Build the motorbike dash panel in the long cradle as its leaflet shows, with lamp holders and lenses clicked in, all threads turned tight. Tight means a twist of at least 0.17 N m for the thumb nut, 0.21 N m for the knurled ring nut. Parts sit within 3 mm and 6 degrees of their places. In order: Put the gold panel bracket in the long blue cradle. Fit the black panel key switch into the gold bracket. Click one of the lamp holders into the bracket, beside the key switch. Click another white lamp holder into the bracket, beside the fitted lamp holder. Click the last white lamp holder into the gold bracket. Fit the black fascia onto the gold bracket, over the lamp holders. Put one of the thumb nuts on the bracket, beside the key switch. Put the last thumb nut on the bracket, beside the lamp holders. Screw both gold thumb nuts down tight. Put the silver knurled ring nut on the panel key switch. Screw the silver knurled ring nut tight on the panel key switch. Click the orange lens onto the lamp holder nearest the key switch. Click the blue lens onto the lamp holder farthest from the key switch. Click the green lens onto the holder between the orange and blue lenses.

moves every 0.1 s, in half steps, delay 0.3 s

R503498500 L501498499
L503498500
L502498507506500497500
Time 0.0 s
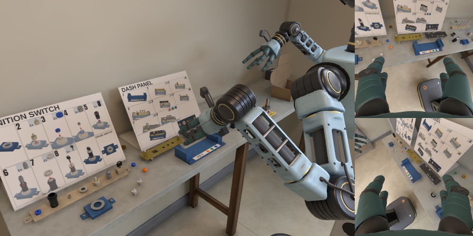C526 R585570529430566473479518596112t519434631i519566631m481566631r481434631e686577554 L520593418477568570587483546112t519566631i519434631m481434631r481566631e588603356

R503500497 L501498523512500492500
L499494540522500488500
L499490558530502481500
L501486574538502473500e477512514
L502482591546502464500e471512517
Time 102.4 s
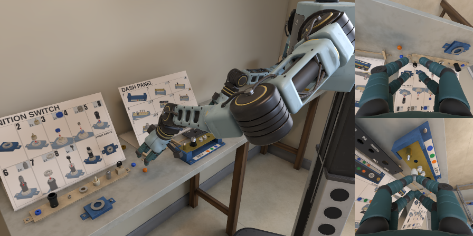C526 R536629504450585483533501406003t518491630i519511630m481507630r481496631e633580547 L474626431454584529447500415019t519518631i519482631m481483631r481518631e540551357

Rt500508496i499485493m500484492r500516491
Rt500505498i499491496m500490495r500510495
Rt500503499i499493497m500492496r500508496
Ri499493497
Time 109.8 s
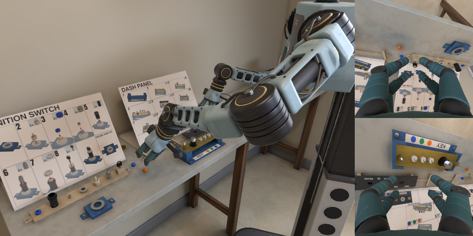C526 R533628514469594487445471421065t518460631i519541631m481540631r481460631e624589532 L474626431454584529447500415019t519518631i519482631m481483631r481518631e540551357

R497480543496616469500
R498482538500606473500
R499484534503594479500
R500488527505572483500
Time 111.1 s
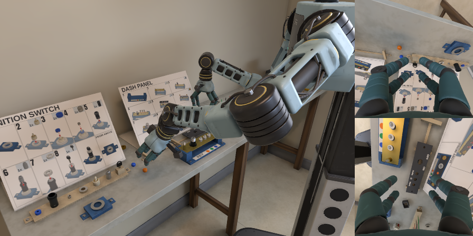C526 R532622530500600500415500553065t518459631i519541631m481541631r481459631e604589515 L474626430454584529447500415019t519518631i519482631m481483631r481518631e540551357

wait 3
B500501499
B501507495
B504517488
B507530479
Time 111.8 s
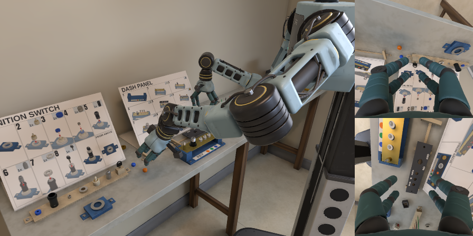C526 R532622530500600500415500552065t518459631i519541631m481541631r481459631e604589515 L474626431454584529447500415019t519518631i519482631m481483631r481518631e540551357

B509541471
B511550464
B513556460
B514558459
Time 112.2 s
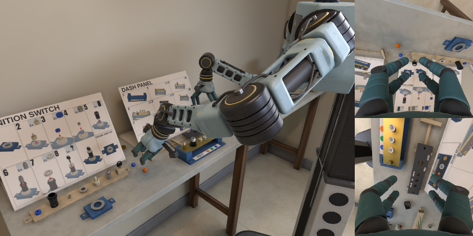C526 R532622528499600499417500556065t518459631i519541631m481541631r481459631e603589510 L470626430455584530443499418019t519518631i519482631m481483631r481518631e534551354

B514557460
B513552462
B511546467
B508536474
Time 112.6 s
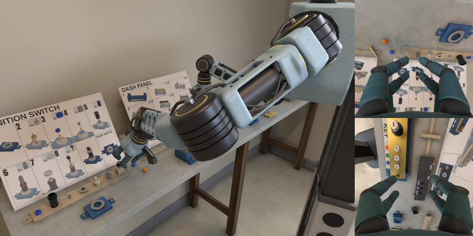C526 R529622517500600500423500564065t518459631i519541631m481541631r481459631e598589493 L457626426458584535435500424019t519518631i519482631m481483631r481518631e512551344

B505525483
B502512491
hold
hold
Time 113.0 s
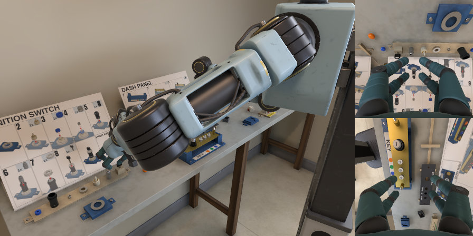C526 R525622508500600500430500572065t518459631i519541631m481541631r481459631e592589478 L444627425463584539428500431019t519518631i519482631m481483631r481518631e492551338

hold
hold
hold
hold
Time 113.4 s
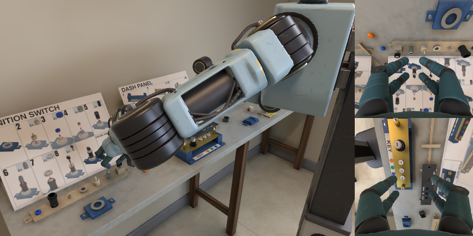C526 R526622508499600500431500572065t518459631i519541631m481541631r481459631e591589475 L444626426463584539427500431019t519518631i519482631m481483631r481518631e489551337

hold
hold
R510512525
R513526552
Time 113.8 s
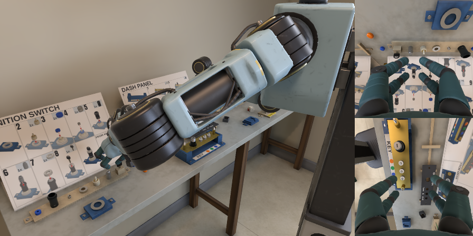C526 R525622507500600500431500572065t518459631i519541631m481541631r481459631e591589475 L444627425463584539427500431019t519518631i519482631m481483631r481518631e489551337

R520540583
R524550602
R524554608
R525554601
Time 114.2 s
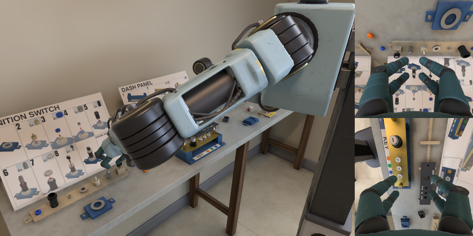C526 R526624512500600500431500572065t518459631i519541631m481541631r481459631e591589477 L444626425463584539427500431019t519518631i519482631m481483631r481518631e489551337

R518550573
R514542545
R505528518
R505516507
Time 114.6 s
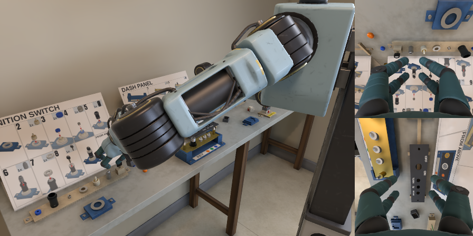C526 R529632528500600499431501572065t518459631i519541631m481541631r481459631e592587485 L444626426463584539427500431019t519518631i519482631m481483631r481518631e489551337

hold
hold
hold
hold
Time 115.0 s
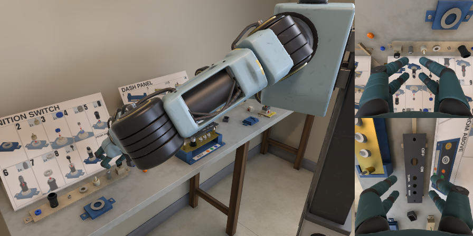C526 R531639534500600500431500572065t518459631i519541631m481541631r481459631e592587488 L444626426463584539427500431019t519518631i519482631m481483631r481518631e489551337

R503526503
R503554506
R504570504
R504566504
R503554500
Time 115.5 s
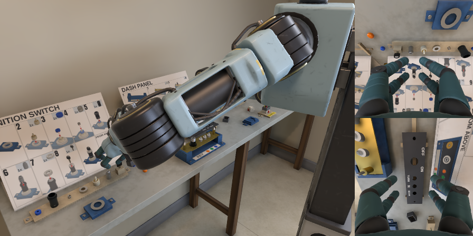C526 R531641534500600500431500572065t518459631i519541631m481541631r481459631e592587488 L444626426463584539427500431019t519518631i519482631m481483631r481518631e489551337

R503542500
R501526499
hold
hold
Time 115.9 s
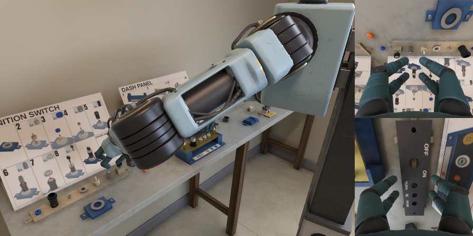C526 R531652535500600500431500572065t518459631i519541631m481541631r481459631e591586488 L444626426463584539427500431019t519518631i519482631m481483631r481518631e489551337

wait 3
R503500500
hold
hold
R500498500
R500496500t500506500i500494500m500494500r500506500
Rt500512500i500488500m500488500r500512500
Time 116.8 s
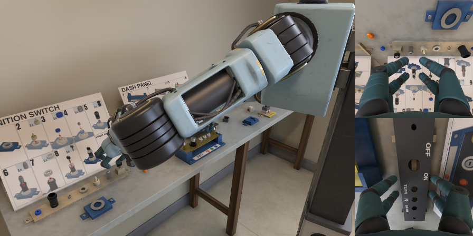C526 R531655535500600500431500572065t518459631i519541631m481541631r481459631e591586488 L444626426463584539427500431019t519518631i519482631m481483631r481518631e489551337

Ri500488500
Rt500502499i500496499m500496499r500504499
Rt500506499i500489498m500489498r500510498
Rt500511498i500481496m500481496r500517496
Rt500513498i500480496m500480496r500520496
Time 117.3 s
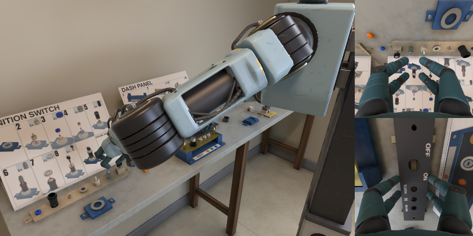C526 R531654535500600500431500572052t518467631i519535631m481535632r481466632e590586488 L444626426463584539427500431019t519518631i519482631m481483631r481518631e489551337

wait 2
R500486497
R500472494
R498464493
R498460487
R485454460
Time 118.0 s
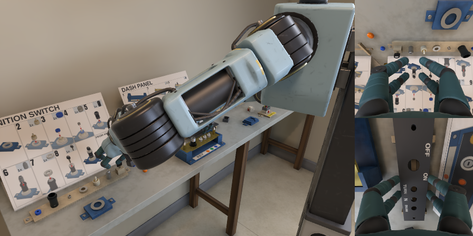C526 R531654535500600500431500572051t518467631i519534631m481534631r481467631e591586488 L444626426463584539427500431019t519518631i519482631m481483631r481518631e489551337

R471448428
R457448399
R452452386
R453458391499498499500
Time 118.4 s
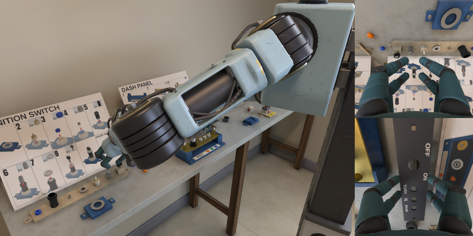C526 R530647532499600500431500572051t518467631i519534631m481534631r481467631e591587486 L444626426463584539427500431019t519518631i519482631m481483631r481518631e489551337

R458462403
R468470425
R479478446
R488488468
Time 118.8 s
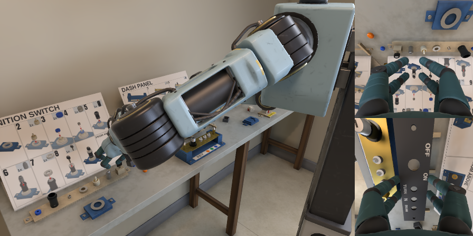C526 R522639515500600500431499572051t518467631i519534631m481534631r481467631e590589478 L444626426463584539427500431019t519518631i519482631m481483631r481518631e489551337

R495494485
hold
hold
hold
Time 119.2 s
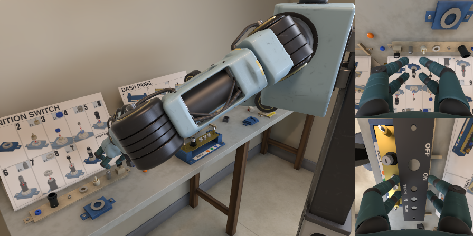C526 R517635504500600500430500572051t518467631i519534631m481534631r481467631e587588473 L444626426463584539427500431019t519518631i519482631m481483631r481518631e489551337

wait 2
R518500484
R534502469
R546504455
R547506454
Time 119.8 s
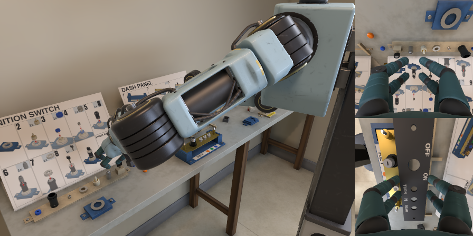C526 R517635503500600500430500572051t518467631i519534631m481534631r481467631e587588473 L444626426463584539427500431019t519518631i519482631m481483631r481518631e489551337

R539510463
R527512473
R515510486500500500500
hold
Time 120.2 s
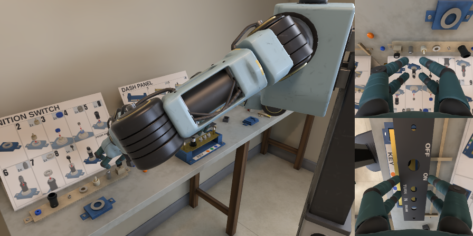C526 R522636497500600500430500572051t518467631i519534631m481534631r481467631e593590468 L444626426463584539427500431019t519518631i519482631m481483631r481518631e489551337

R504502498
hold
hold
hold
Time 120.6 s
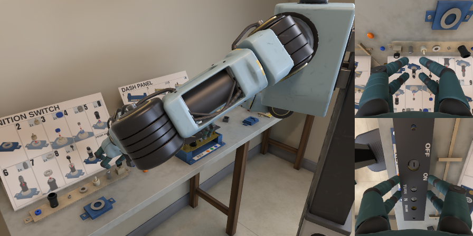C526 R526637493500600500430500572051t518467631i519534631m481534631r481467631e597591465 L444626426463584539427500431019t519518631i519482631m481483631r481518631e489551337

hold
R501500501
R501502501
R501504501
R503506500
R503506500
hold
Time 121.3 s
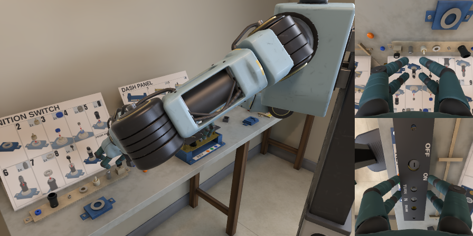C526 R526638493500600500430500572051t518467631i519534631m481534631r481467631e597591465 L444626426463584539427500431019t519518631i519482631m481483631r481518631e489551337

R503502500
hold
hold
hold
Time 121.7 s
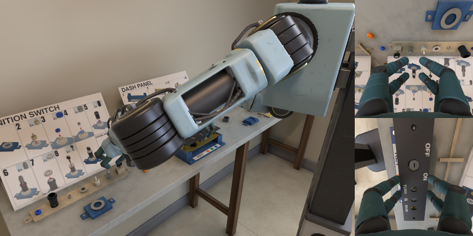C526 R526639493500600500430500572051t518467631i519534631m481534631r481467631e597591465 L444626426463584539427500431019t519518631i519482631m481483631r481518631e489551337

hold
R503502500
R503504500
R503506500
R501508501
R501508501
R501508501
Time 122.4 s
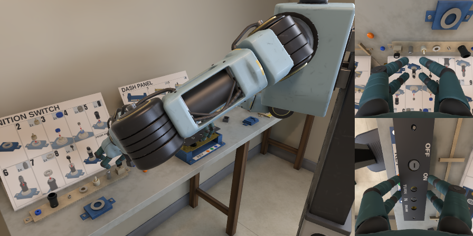C526 R526639493500600500430500572051t518467631i519534631m481534631r481467631e597591465 L444626426463584539427500431019t519518631i519482631m481483631r481518631e489551337

R503508500
R503506500
R503504500
R503502500
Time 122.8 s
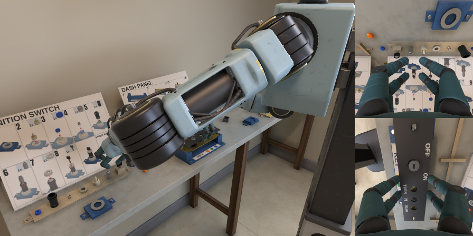C526 R526641493500600500430500572051t518467631i519534631m481534631r481467631e597591465 L444626426463584539427500431019t519518631i519482631m481483631r481518631e489551337

R503502500
hold
hold
Rt500506499i500490499m500490499r500510499
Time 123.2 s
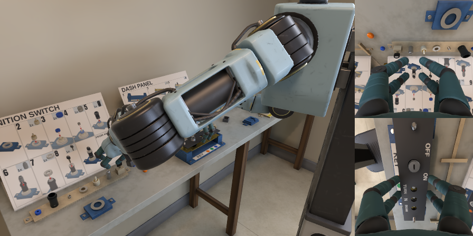C526 R526642493500600500430500572051t518467631i519534631m481534631r481467631e597591465 L444626426463584539427500431019t519518631i519482631m481483631r481518631e489551337

Rt500499500i500499500m500500501r500499500
R501500501t500498500i500502500m500502500r500498500
Rt500496500i500504500m500504500r500496500
R503498500t500495500i500505500m500505499r500495500
Ri500505500
Ri500502500m500502500
R503496500r500499500
R501480501
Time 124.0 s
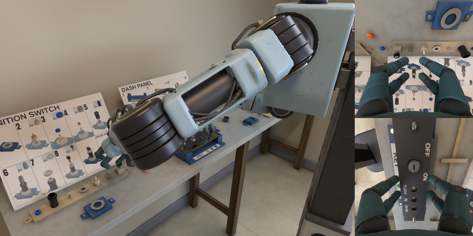C526 R526642493500600500430500572059t518463631i519537631m481537631r481463631e597591465 L444626426463584539427500431019t519518631i519482631m481483631r481518631e489551337

R501464501
R501456501
R503460500
R503474500
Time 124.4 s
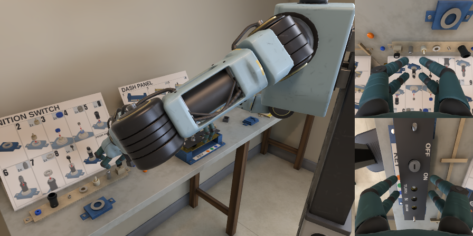C526 R526641493500600500430500572063t518460631i519540631m481540631r481461631e597591465 L444626426463584539427500431019t519518631i519482631m481483631r481518631e489551337

hold
hold
hold
hold
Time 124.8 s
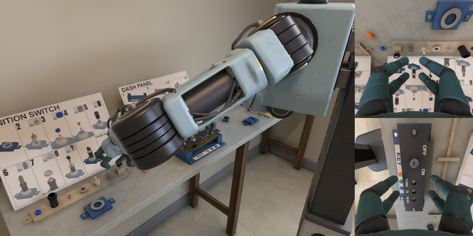C526 R526634493500600500430500572063t518460631i519540631m481540631r481461631e597591465 L444626426463584539427500431019t519518631i519482631m481483631r481518631e489551337

R502484510504490501500 L501484493492508506500t500495500i500504500m500504500r500496500
R500472518509478502500 L501470487482518516500
R497470524514456505500 L500466479470530527500t500495500r500496500
R497482524520440505500 L500472473461540535500t500496500i500504500m500504500r500496500
R497490527524428506500 L499478472454546539500t500499500i500502500m500501500r500498500
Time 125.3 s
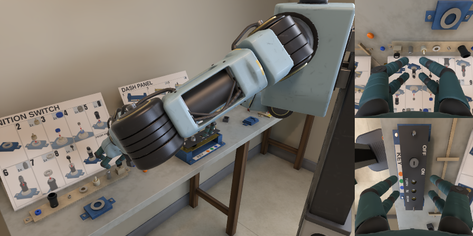C526 R526634494500600500429500571063t518460631i519540631m481540631r481461631e596591466 L444626425463584539427499432018t519517631i519483631m481483631r481518631e489551337

R497494530524424506500 L497480468451550542500t500496498i500505498m500505498r500495498
R497494533524424506500 L497480468450550544500t500499500i500502500m500502500r500498500
R497496533524424506500 L497480468451550542500t500496498i500505498m500506498r500494498
R496496534526424507500 L498480469451548542500t500492497i500511495m500511495r500489495
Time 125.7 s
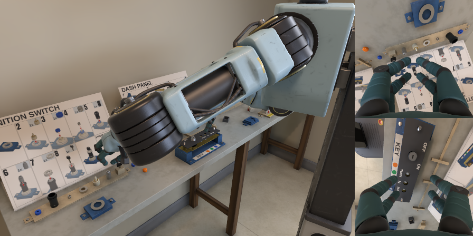C526 R525630498495599510411491546063t518460631i519540631m481540631r481461631e600591472 L443621421455584530417472452008t519511631i519487631m481488631r481513631e488547336

R496496534526424507500 L498482469453546541500t500488495i500516492m500516492r500483492
R496494534526424507500 L500486473459540536500t500501501i500499501m500499501r500500501
R496494534524424506500 L499488477469532529500t500505502i500496503m500495503r500505503
R496496537524422506500 L499492486482520516500i500496503
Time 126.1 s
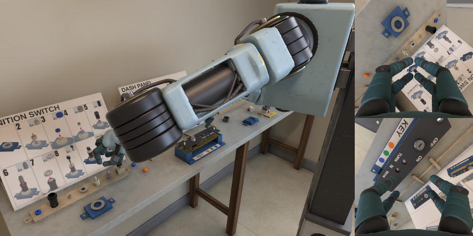C526 R523629504485597521401484500063t518460631i519540631m481540631r481461631e606590482 L442618415442578522419443490000t519507629i519493629m481493629r481507629e488545334

R496496537526422507500
R496496537526424507500 L501498499497502503500
R495494536525424509500
R496494534523424507500
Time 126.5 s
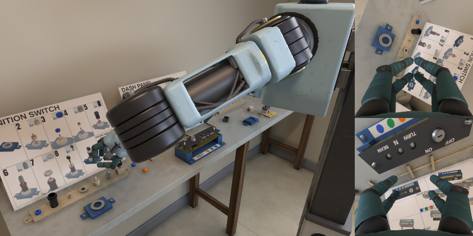C526 R522628510471592525412485454063t518460631i519540631m481540631r481461631e614586492 L441615411433571520431430518002t519509630i519491630m481491630r481509630e489544332

R496494534523428507500
R497496530522440506500
R498496523517454505500
R501496514510472504500
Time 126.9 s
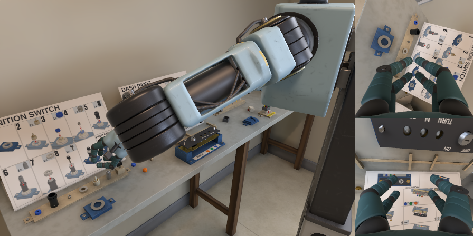C526 R520627516456587522443491418063t518460631i519540631m481539631r481461631e621579503 L441615411432570520432429520004t519510631i519490631m481490631r481511631e489544332

hold
R501498501500496500500
hold
R501500499
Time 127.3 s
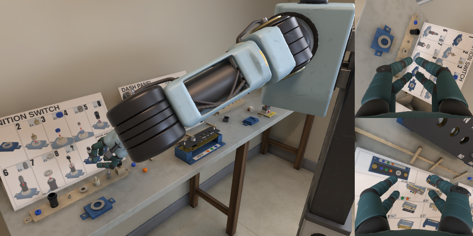C526 R519627520448584516470500405063t518460631i519540631m481539631r481461631e624573510 L441615411432570520432429520004t519510631i519490631m481490631r481511631e489544332

hold
hold
hold
L503498500
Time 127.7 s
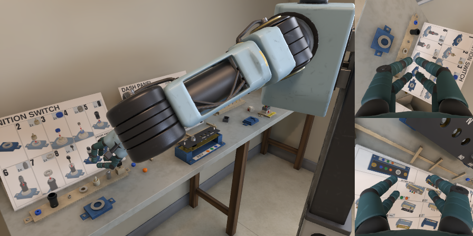C526 R519627521448584515472500404063t518460631i519540631m481539631r481461631e624572511 L441615411432570520432429520004t519510631i519490631m481490631r481511631e489544332

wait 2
L503500500 B501500497
B502502486
B504505471
B506507456
B509509444
B511510434
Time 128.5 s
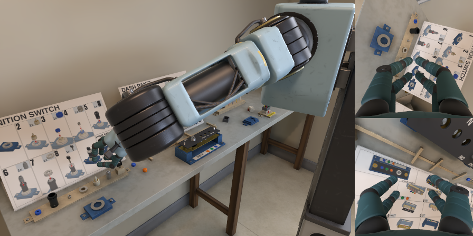C526 R520627521448584515471500404063t518460631i519540631m481539631r481461631e625572510 L441615412432570520433429520004t519510631i519490631m481490631r481511631e488544333

B512511427
B512512424
B512512424
B511511428
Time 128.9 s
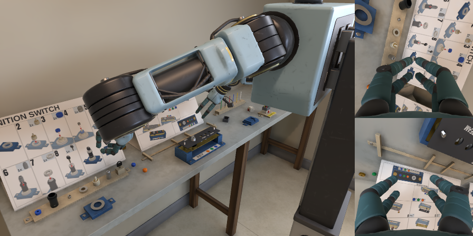C526 R534627530451584524456500410063t518460631i519540631m481539631r481461631e636572503 L439615435436570531437429531004t519510631i519490631m481490631r481511631e473544348

R503498497 B510510435
B508508446
B506506458
B504504473
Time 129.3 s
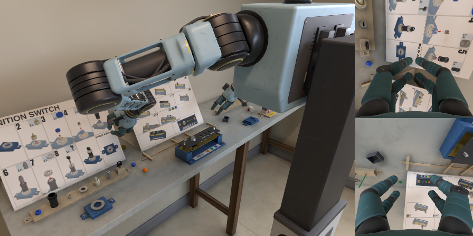C526 R555627538457584533438500421063t518460631i519540631m481539631r481461631e649572489 L442616465444570544445429544004t519510631i519490631m481490631r481511631e457544374

B502502488
hold
hold
L501498499
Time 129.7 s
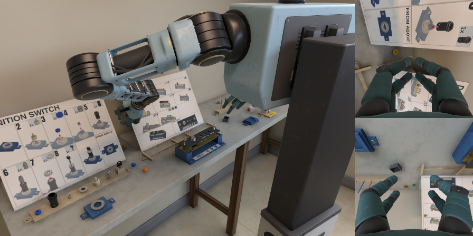C526 R568627540462584539429500430063t518460631i519540631m481539631r481461631e655572480 L447616483450571550451429550005t519510631i519490631m481490631r481511631e450544390

hold
hold
L501514501
L502528504500502500500
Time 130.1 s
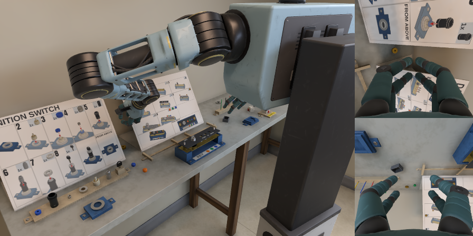C526 R569626540462584539428500430063t518460631i519540631m481539631r481461631e655572480 L447615483450570551451429551004t519510631i519490631m481490631r481511631e450544391

L500536506500504500500
L500532506
L500520503
L501510499
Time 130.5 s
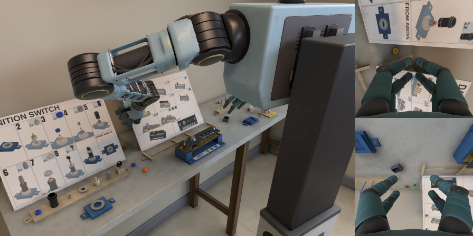C526 R569627540462584539428500430063t518460631i519540631m481539631r481461631e655572480 L447617484450571551451429551005t519510631i519490631m481490631r481511631e450545392

L501502499
hold
hold
L489510512
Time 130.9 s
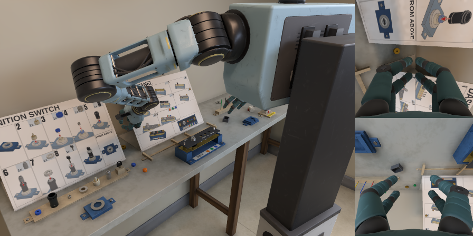C526 R569627541462584539428500430063t518460631i519540631m481539631r481461631e655572480 L447622485451571551452429551005t519510631i519490631m481490631r481511631e451547393

L477520525
L468528536
L468530538
L478524534
